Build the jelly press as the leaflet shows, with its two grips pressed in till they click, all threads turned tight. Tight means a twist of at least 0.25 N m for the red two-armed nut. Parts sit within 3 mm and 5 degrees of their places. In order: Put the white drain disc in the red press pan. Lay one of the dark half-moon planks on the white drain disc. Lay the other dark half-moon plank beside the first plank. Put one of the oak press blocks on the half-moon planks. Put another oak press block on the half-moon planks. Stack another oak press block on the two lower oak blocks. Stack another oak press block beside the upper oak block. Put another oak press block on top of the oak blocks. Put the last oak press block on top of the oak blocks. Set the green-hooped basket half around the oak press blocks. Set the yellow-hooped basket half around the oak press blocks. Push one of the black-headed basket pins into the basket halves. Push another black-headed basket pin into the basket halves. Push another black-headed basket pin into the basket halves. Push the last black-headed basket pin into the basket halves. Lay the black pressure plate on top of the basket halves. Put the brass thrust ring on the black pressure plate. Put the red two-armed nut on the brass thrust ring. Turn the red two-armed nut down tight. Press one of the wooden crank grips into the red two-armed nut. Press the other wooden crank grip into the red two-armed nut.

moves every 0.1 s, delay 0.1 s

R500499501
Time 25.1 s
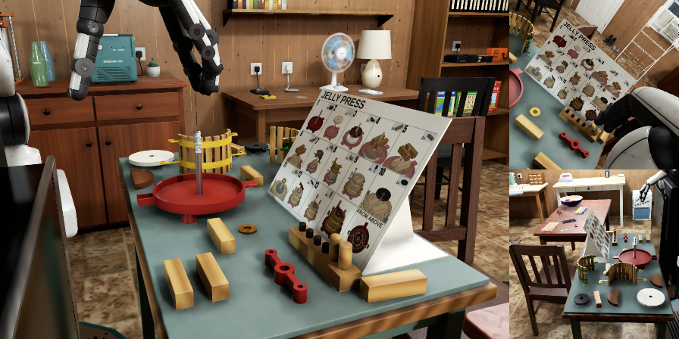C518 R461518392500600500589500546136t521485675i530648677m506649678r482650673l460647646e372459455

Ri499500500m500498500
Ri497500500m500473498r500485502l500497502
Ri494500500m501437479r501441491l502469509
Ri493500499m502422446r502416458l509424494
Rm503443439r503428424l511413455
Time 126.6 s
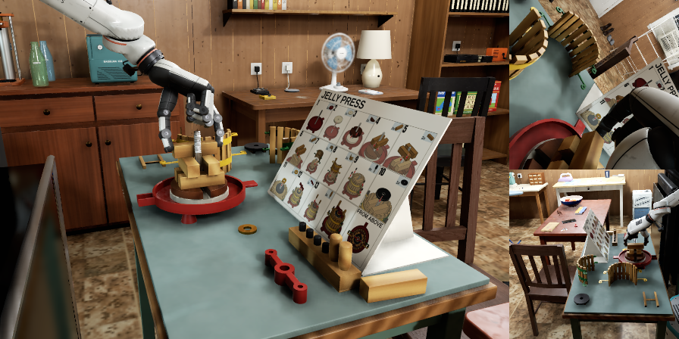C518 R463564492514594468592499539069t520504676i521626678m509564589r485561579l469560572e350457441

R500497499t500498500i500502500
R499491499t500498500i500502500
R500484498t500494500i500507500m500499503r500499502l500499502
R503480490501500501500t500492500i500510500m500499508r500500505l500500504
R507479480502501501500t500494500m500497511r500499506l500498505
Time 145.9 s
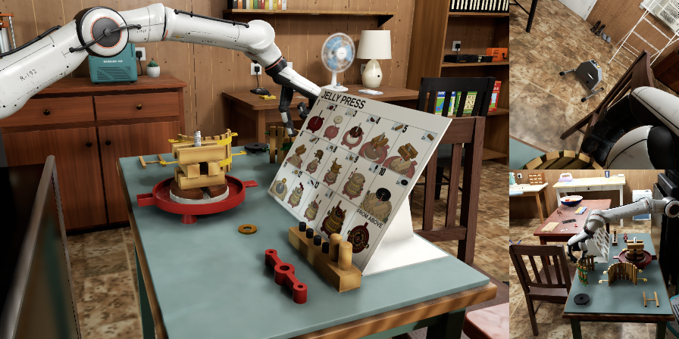C518 R532572556500600499598500520024t522544676i533589678m509589678r486557594l470555585e415502486

hold
R499499499
hold
Rt500505500i500495500m500495500
hold
Rt500505500i500495500m500495500
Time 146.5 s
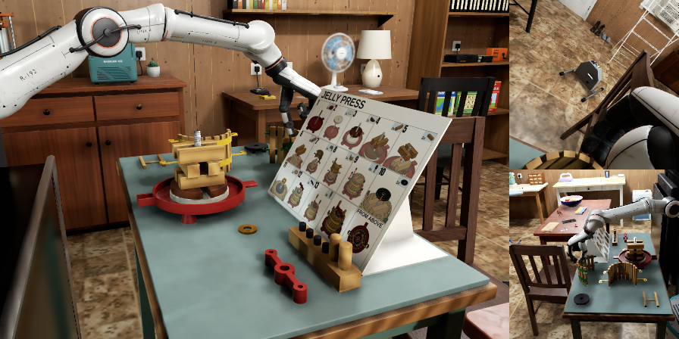C518 R532572556501600499598500520019t522546677i534587678m509587678r486557594l470555585e415502486

Rt500504500i500495500m500495500
Rt500504500i500495500m500495500
Rt499504500i500495500m500495500
Rt499504500i500495500m500495500
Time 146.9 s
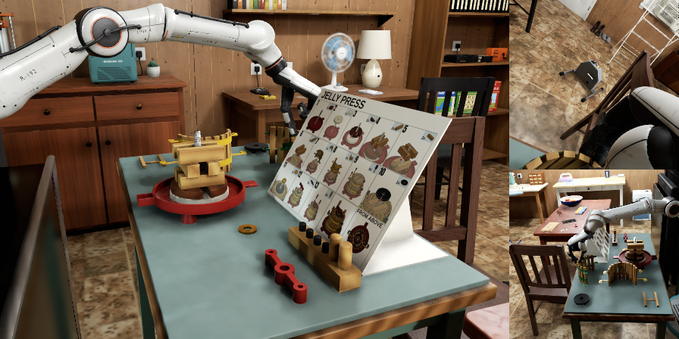C518 R532572556501600499598500520008t522552677i534581678m509581678r486557594l470555585e415502486

Rt500504500i500499500m500500499
Rt501506498i499496499m500497498r500500499l501500499
Rt502520492i498491496m499491495r500501496l501501497
Rt504532486i497484493m499484492r500500496l501501496
Rt504534485i496482493m499483492r500500496
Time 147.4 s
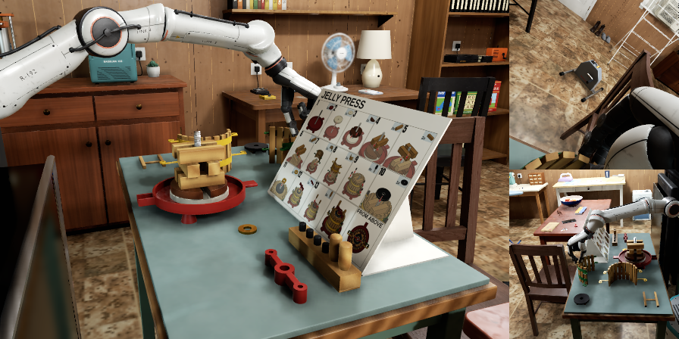C518 R532572556500600500598500520003t521554676i534579678m509579677r486557593l470556584e415502486

Rt504534485i496483493r500500496l501501496
Rr500500496
Rr500501496l501501497
Rr500501496l500501497
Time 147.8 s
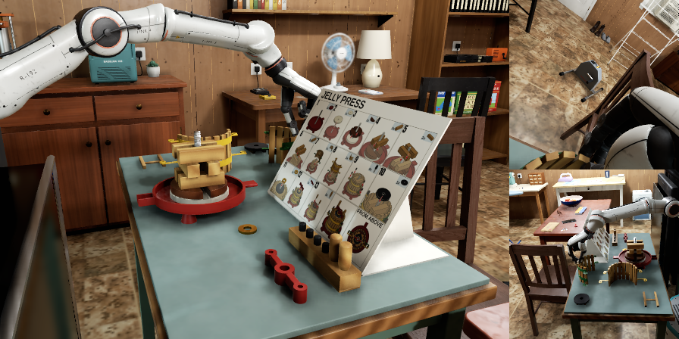C518 R532572556501600500598499520001t522555676i533578678m510577677r486557587l470557579e415502486

hold
Rr499501496l500501497
hold
R499498498r499501497l500501497
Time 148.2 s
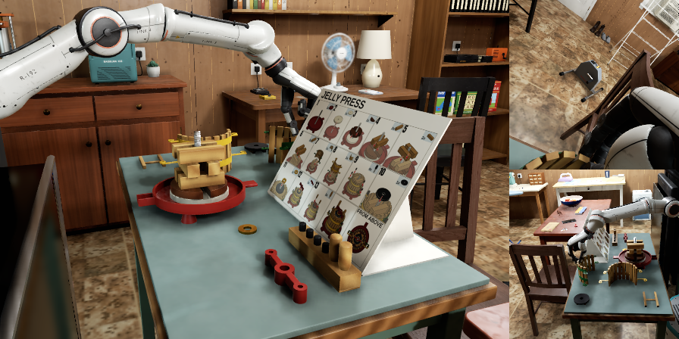C518 R532572556501600499598499520001t522555676i533578678m510577677r486558583l470558575e415502486

hold
R499498499r500502498
hold
hold
R499491499
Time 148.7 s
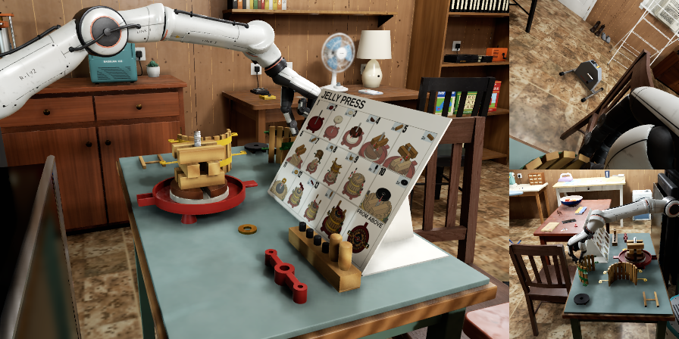C518 R532572556501600500598500520001t522555676i533578678m510577677r486560580l469559573e415502486

R499482499
R499471499
R498465497500499500500
R499458492
